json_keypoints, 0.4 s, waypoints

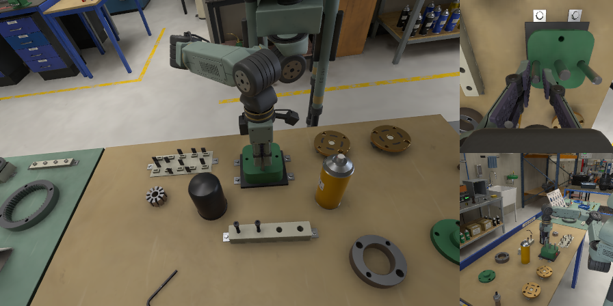R 638 -32 116, 0 0 -100, -98 -21 0, 18. Base. Camera 1030 45 600, -61 -26 -75, -22 96 -15
{"arm": {"points": [638.0, -31.5, 236.3, 656.8, -27.8, 116.3, 619.8, -35.6, 116.3]}, "base": [0.0, 0.0, 0.000]}

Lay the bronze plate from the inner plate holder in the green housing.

{"arm": {"points": [638.2, -31.5, 240.5, 660.5, -26.9, 120.5, 615.9, -36.4, 120.5]}, "base": [-0.1, -0.3, 0.000]}
